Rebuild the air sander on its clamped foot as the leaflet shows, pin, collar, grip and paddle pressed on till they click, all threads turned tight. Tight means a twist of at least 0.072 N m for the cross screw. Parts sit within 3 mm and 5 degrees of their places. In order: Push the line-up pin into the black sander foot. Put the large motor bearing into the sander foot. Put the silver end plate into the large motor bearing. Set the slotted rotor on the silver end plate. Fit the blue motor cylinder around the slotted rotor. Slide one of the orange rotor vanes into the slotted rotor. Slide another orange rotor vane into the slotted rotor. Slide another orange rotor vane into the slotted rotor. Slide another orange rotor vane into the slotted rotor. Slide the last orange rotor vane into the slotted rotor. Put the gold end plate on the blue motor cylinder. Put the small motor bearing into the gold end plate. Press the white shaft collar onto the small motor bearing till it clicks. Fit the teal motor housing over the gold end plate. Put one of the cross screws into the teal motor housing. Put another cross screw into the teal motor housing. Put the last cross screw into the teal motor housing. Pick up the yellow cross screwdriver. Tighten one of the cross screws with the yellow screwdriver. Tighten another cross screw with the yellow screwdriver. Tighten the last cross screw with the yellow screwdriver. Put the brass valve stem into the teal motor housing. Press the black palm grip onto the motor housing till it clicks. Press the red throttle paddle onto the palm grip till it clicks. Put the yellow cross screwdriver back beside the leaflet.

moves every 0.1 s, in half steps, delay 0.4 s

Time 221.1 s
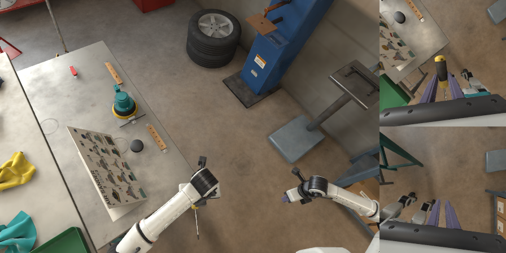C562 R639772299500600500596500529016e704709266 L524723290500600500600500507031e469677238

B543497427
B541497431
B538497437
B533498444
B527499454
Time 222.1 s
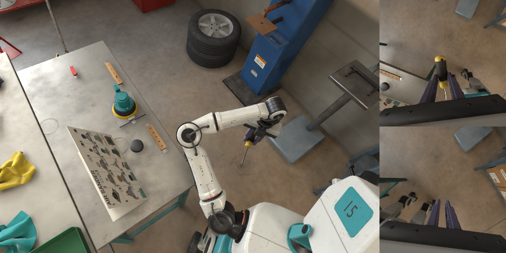C562 R690772304500600500598500480016e731709242 L585723351500600500591500459031e513677333

B509500507
B514500510
B519500513
B522500516
B526501519
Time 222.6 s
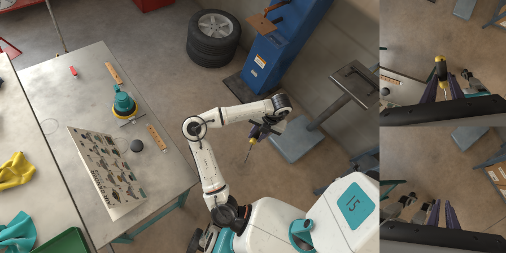C562 R692772305500600500597500478016e733709242 L589723354500600500590500457031e518677340

B530501523
L499500503 B535501526
B538501528
B542501530
B545501533
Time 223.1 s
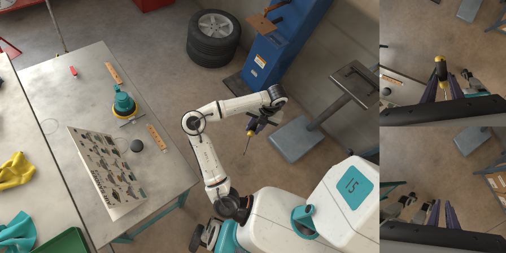C562 R693772322500600500599500484016e737709259 L587723364500600500593500462031e517677345

B548501536
B551502539
R498500501 B555502541
B558502543
B560503545
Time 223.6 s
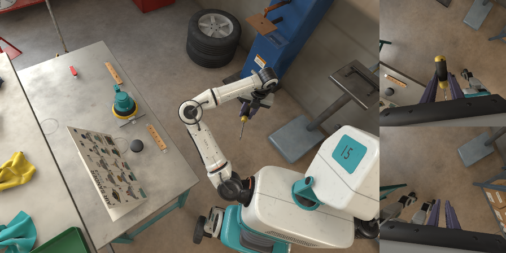C562 R691772354500600500600500495016e742709295 L581723384500600500596500473031e514677356

B562503547
L497500499 B565503549
B567503550
B569503551
B570503552
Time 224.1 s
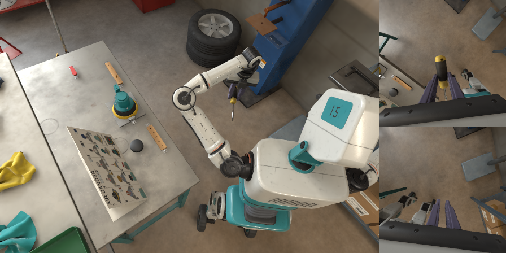C562 R682772397500600500599500512016e742709346 L568723409500600500599500490031e507677370

B571504553
R498500501 B572504554
R498500501 B573504555
B574504555
B574504555
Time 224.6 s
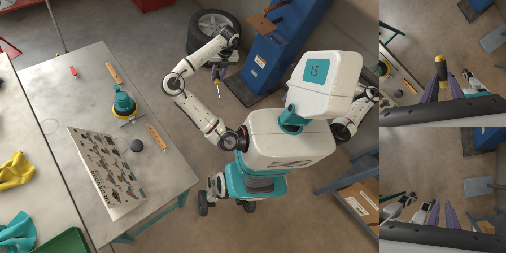C562 R662772447500600500595500531016e731709408 L548723435500600500600500509031e497677385

B574503555
B574503556
B573504555
B572504554
B572504553
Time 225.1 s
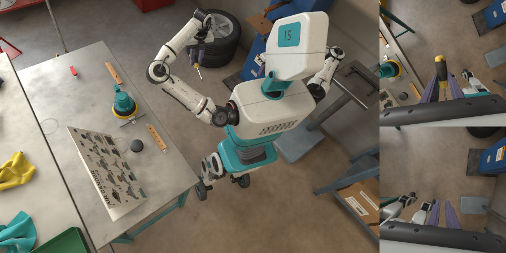C562 R630772495500600500586500550016e706709471 L521723459500600500595500530031e482677399

B571503553
B569503552
B567503550
B565503549
B563503547
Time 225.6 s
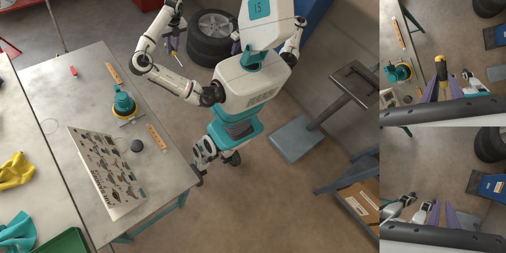C562 R590772534500600500574500567016e668709527 L491723476500600500587500550031e464677409

B561503545
B558502543
B555502542
B552502540
B549502537
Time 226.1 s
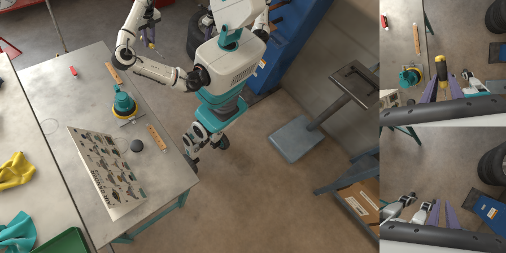C562 R546772561501600500560500580016e625709570 L460723486500600500576500565031e447677415

B546501534
B543501531
B539501529
R502500499 B535501526
B531500523
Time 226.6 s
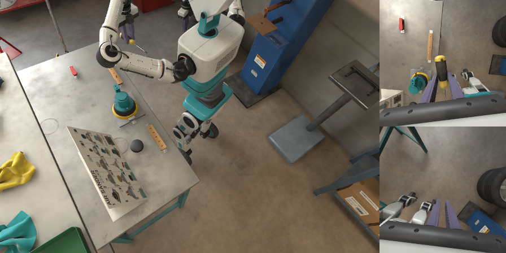C562 R508772577501600500547500588016e583709598 L435723490500600500565500576031e432677418

B527500520
B523500518
L501500502 B519501515
B514501511
B510500507
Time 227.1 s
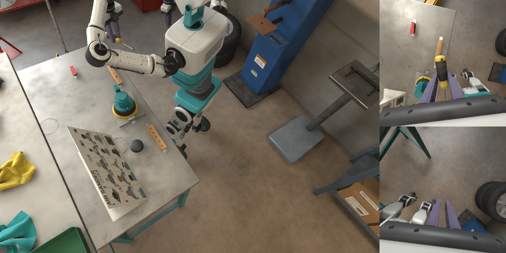C562 R482772585501600500537500593016e553709614 L417723490500600500557500582031e421677418

R503498501 B506500504
L502498499 B502500503
B501500506
B502500513
B504500522
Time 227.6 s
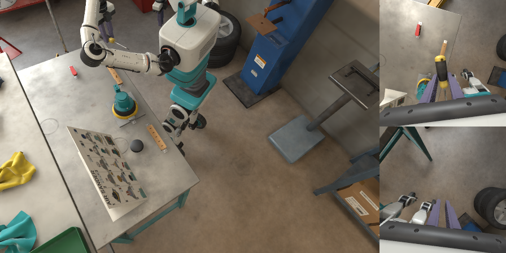C562 R470772587501600500533500594016e538709620 L410723490500600500553500585031e416677418

R497502499 B506500531
L499500498 B508500539
B509500546
B510500553
B510501560
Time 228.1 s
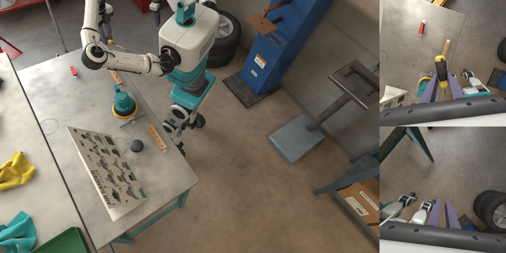C562 R464772585500600500528500596016e531709621 L409723485500600500549500587031e418677414

R499500498 B511501565
L501500497 B512501569
B513501573
R498500501 B514501577
B514501580
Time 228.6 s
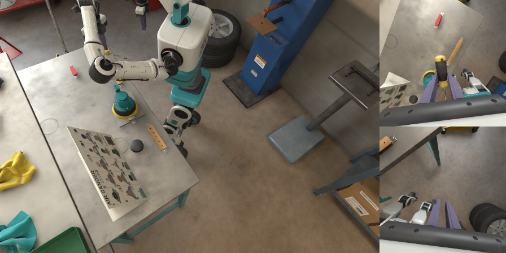C562 R441772573500600500509500600016e501709622 L406723464500600500530500595031e429677398

L499500498 B514501581
B515501580
B515501580
R500500500 B514501579
B513501576
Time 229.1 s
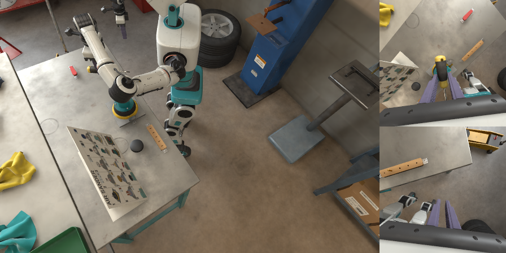C562 R412772547501600500479500598016e456709613 L411723433500600500501500600031e451677377

B513501573
B512501569
B511500564
B510500558
L501498502 B510500552
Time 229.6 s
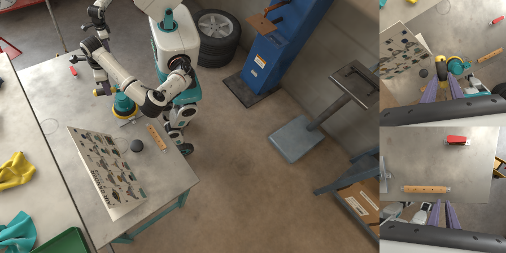C562 R391772514500600500451500587016e413709589 L425723404500600500471500596031e480677363

R501500502 B508501545
B507501538
B505500530
L499498503 B504500521
R499500503 B502500512
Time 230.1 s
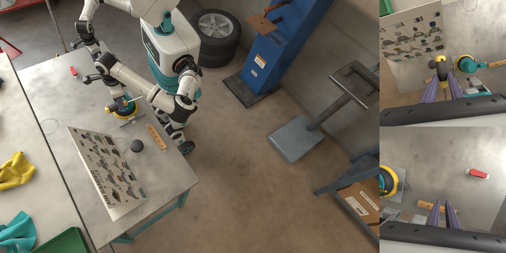C562 R383772486500600501433500574016e386709562 L440723387500600500450500587031e505677359

R499500503 L498500501 B501500505
hold
hold
hold
hold
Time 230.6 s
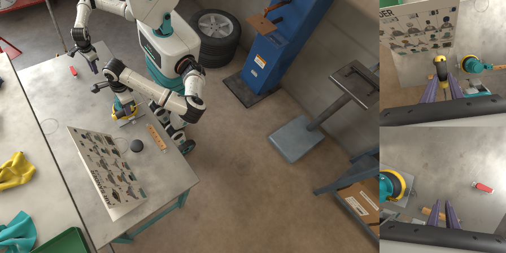C562 R381772475500600501426500568016e377709549 L447723381500600500443500582031e516677358

R509484494500510500503 L498500501495508509500
R518464486500520500508 L497502503490520517500
R528440478500530500500 L498502505485530527500
R536424471500540500506 L494500507482540537500
R542412466500548500500 L493500509484546545500
R545404463500552500506 L493500514488550550500
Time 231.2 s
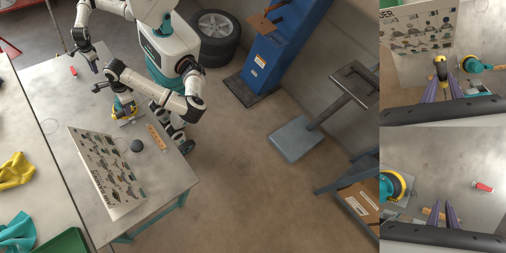C562 R382771474500600500429500570016e377709549 L447723381497600498445500584031e517677358

R547402462500554500500e504436445 L492498518493552552500
R547404462501554497506e515414451 L494498522497552553500
R545404463499554498500e523412454 L494496524502550553500
R545404463500554500506e530416456 L496494527507550551500
R546408464500552500500e537420457 L498494527513550549500
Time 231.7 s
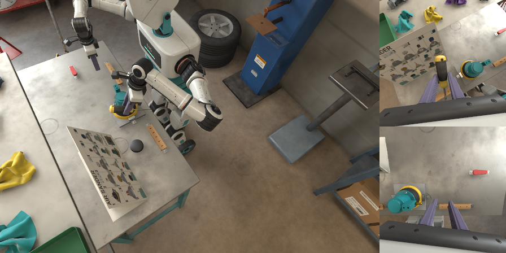C562 R392749466500600500461500592036e375699537 L445724383459591492481500598031e535688355

R544412465500550500505e546416464 L501494525517548547500
R545420461500550500500e552422462 L503492525520546546500
R547428451497552499500e552434453 L505490524523546542500
R554442440497554499503e552446443 L507492523524546540500
R558458430500556500500e559454431 L510494524529546540500
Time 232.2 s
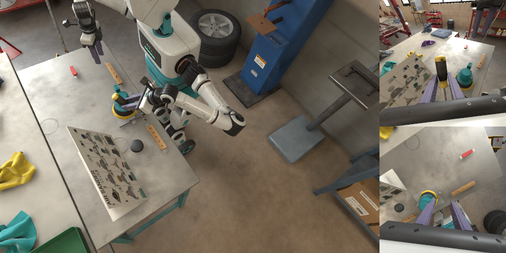C562 R405723456500600500511500599048e382676524 L444723390424560524530500595031e564710364

R560474422500554500500 L509500529532546537500
R557490421498550501500 L504512533532540530500
R547502434498540501500 L484516547523528521500
R533504453497528499500 L456512573511512511500
R519502473497516499500 L440506588
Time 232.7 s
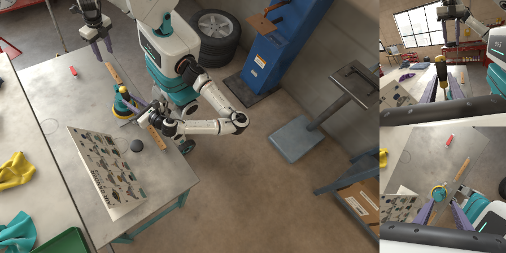C562 R419704441500600501559499581056e398658509 L446721397428517567568499573032e568714366

R509502490 L440500588e437482476
R501502497498502501500 L452498573e441482481
L465498553
L480500532
L492498512
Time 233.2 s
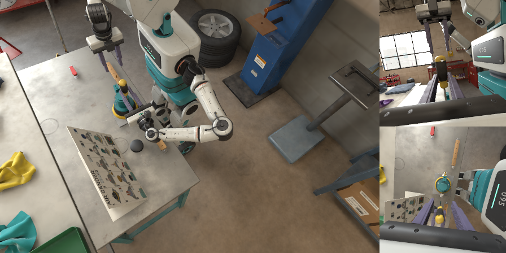C562 R430704425500600501582500557056e409655494 L438724413444493582582500557032e549709356

hold
hold
hold
hold
hold
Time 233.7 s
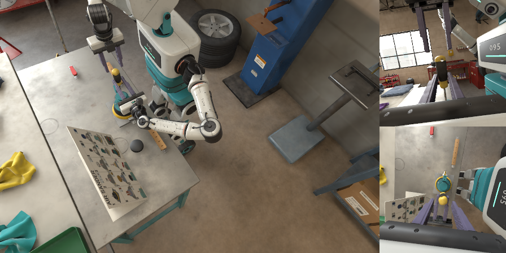C562 R430704425500600500583500556056e409654495 L430724426443494582582500557032e538707352

hold
R500520500502500499494
R500540500
R500552500
R500554500e487510505
R500552500
R500540500
